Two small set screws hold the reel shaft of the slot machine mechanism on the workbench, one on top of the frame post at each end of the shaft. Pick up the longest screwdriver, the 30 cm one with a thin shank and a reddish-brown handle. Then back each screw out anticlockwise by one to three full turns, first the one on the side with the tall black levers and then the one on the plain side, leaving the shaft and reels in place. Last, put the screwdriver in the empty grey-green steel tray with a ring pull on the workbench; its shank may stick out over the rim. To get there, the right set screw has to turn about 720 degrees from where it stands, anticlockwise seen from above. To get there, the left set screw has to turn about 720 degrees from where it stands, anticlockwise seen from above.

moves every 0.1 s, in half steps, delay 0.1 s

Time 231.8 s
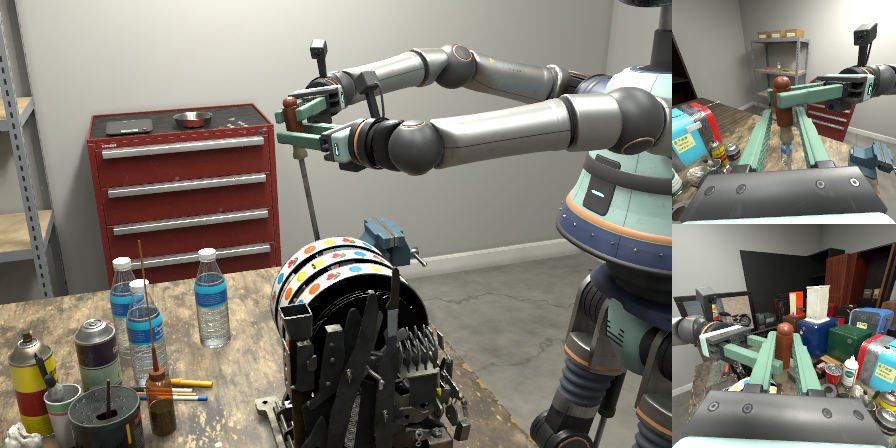C521 R480554502471499404405514529022e555552601 L480559504428505569569491572035e593553475

hold
R500510497
hold
hold
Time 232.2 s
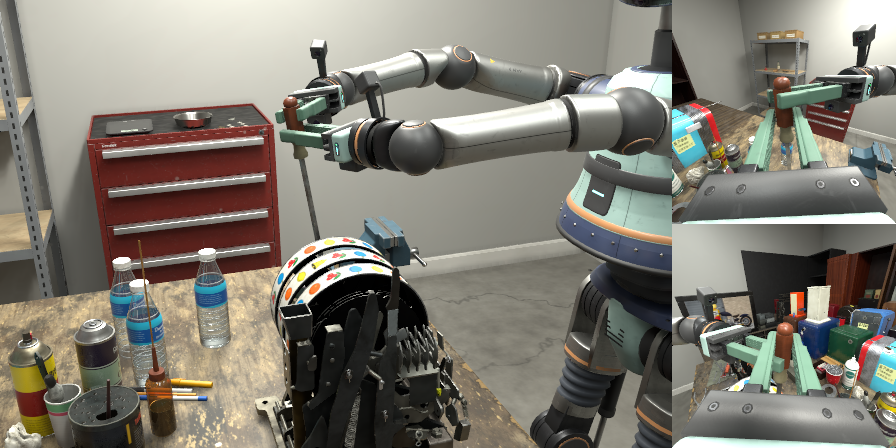C521 R480554503471499404405514529022e555552601 L480559505428505570569491572022e593553475

hold
hold
R501510499503500500513
R501508499 L499502499
R499502499 L499504499500498500500
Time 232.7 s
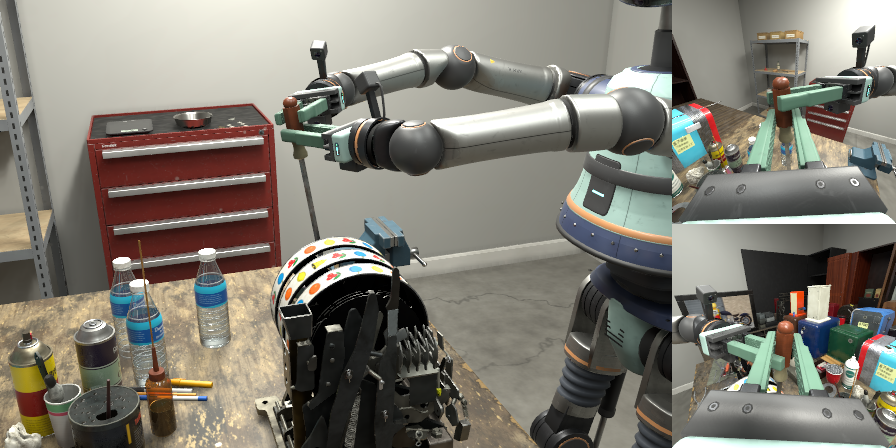C521 R480556502471500404405514529029e555552601 L480559504428505569569491572022e593553475

R497494500501514501500 L499506499497486500500e523482472
R499496499503528500500 L500508497496472502500
R500494500504532498500 L503510497493466502500
R499500499506532500500 L503512497493466499500
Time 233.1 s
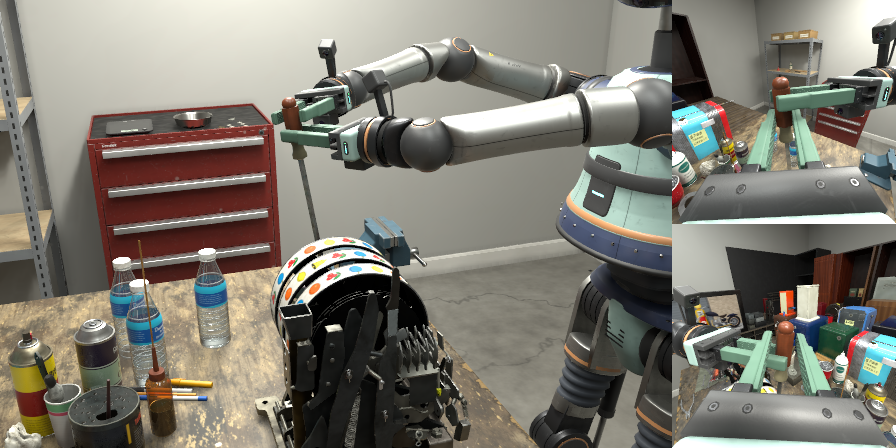C521 R479555502459501409410513541035e556549605 L480559503419505558558493581022e598549470

R499502499506528500500 L500512497494472497500
R499504499506522500500e481560518 L500514500496476499500
R496500502504522501500 L500514503496478499500
R494498503503524500500 L501512501497478497500
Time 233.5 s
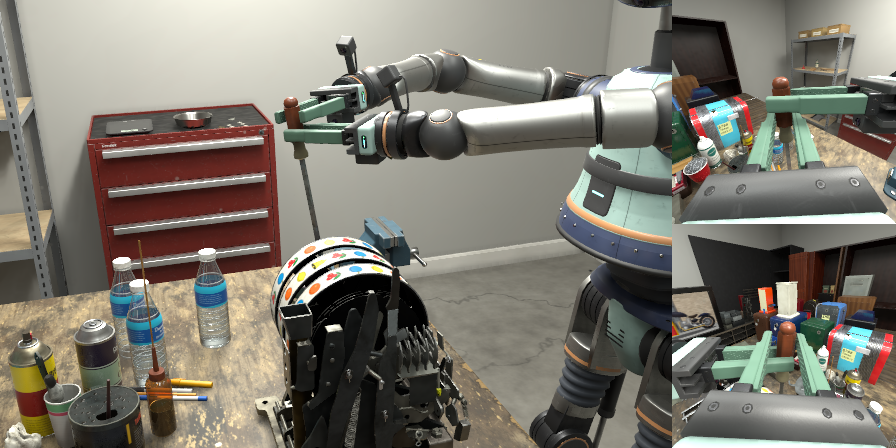C521 R480555502442504419419511558035e553556611 L480560503409506540540495592022e603549463

R493498504501524499500 L500512500497478497500e495584479
R496498502500518500465 L500510494499480499500e493578487
L500508492e497542494
Le499512499
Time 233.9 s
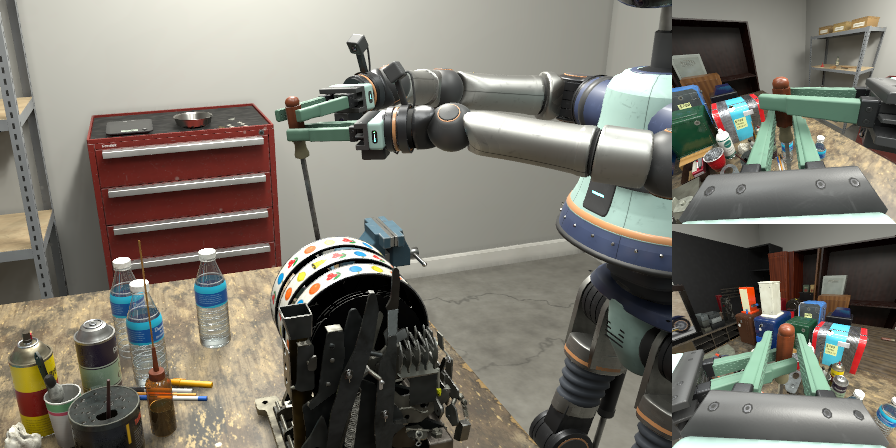C521 R479555503431505428429511569030e551565609 L480560503404507526526497596022e602563459

hold
hold
hold
R500502500 L499508499499500499513
R500504500 L499506499
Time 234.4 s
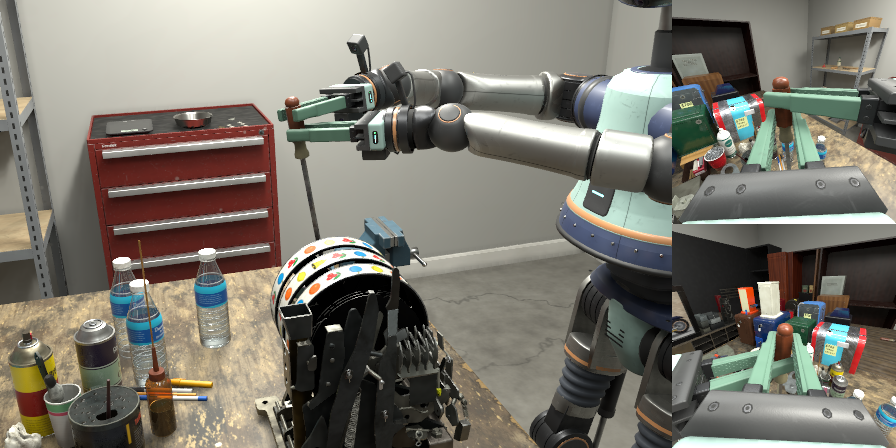C521 R479555503431505428429511569022e551565609 L480560502404507526526496597022e602565459

R500506500500496500500 L499504504500504497500
R501506499500490500500 L500500506501512499500
R501508499499486499500 L500502511501516499500
R500508497499484499500 L499506507501516499500
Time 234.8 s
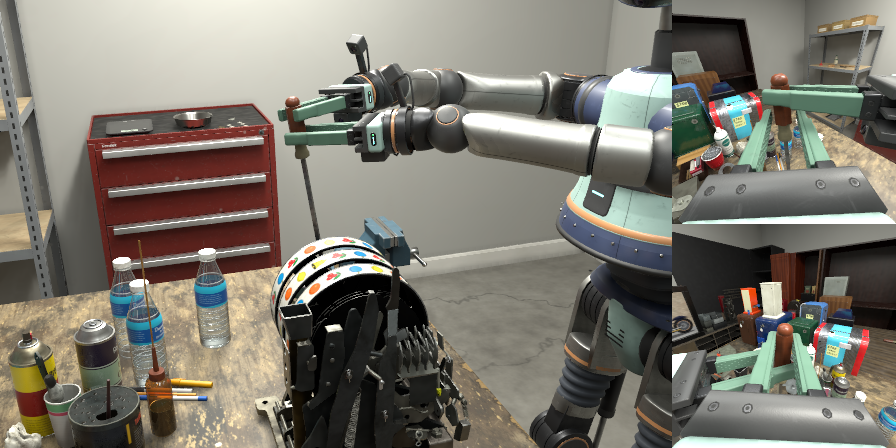C521 R479555503433504426426511567022e551564610 L480561503405508530530496595035e603561459

R503510497499484499500 L499500499503514500500
R503512497501484499500 L498496490503512500500
R501512496500484497500 L500498492501514499500
R501516496500486497500 L498500496501516499500
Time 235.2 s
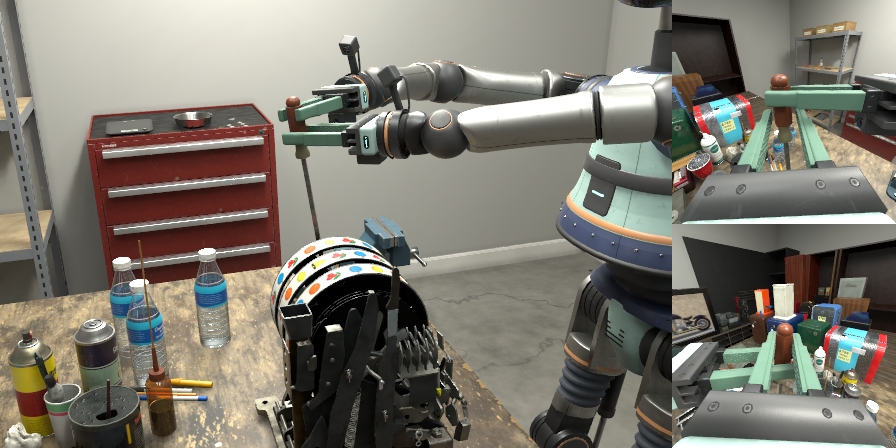C521 R480554502442503418419511558022e552559611 L480560503409507540540495592035e603546465

R500514500499484499500 L499500499503518497500
R497512500499478499500 L497502503504524498500
R497512500499472499500e513482463 L499500504506530500500e469534521
R500510497500466500500e503522459 L499502504506534500500
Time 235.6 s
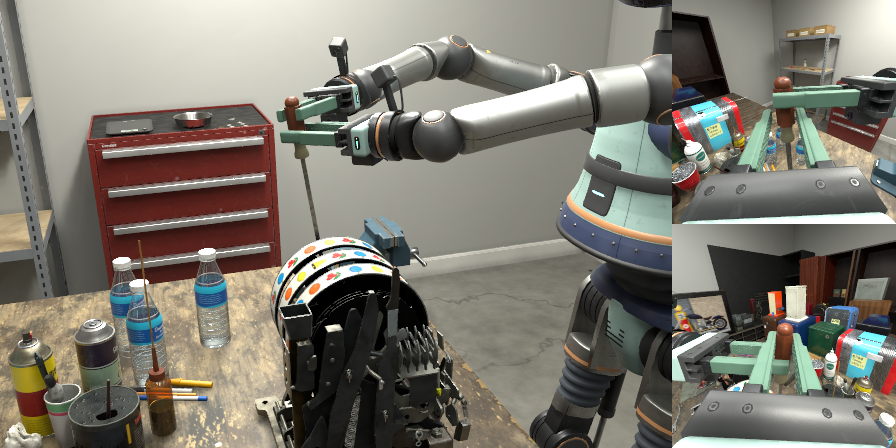C521 R479554503454500411412513546022e556548607 L480559503416506554553493584035e600543471

R501510499500470500500 L500502503504530498465
R504512498 L502502504501518499500
hold
R504512498503498500500
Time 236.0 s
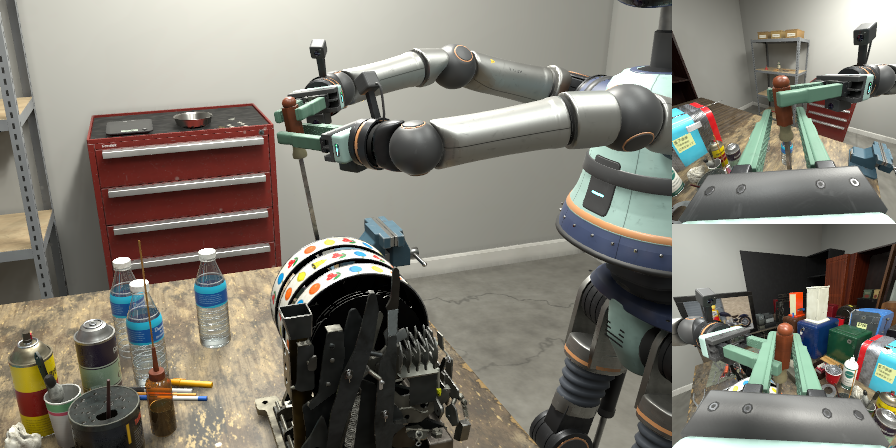C521 R479554502471498404405514529022e556552600 L480560504429505570569491572035e593552476

hold
R500512497
hold
hold
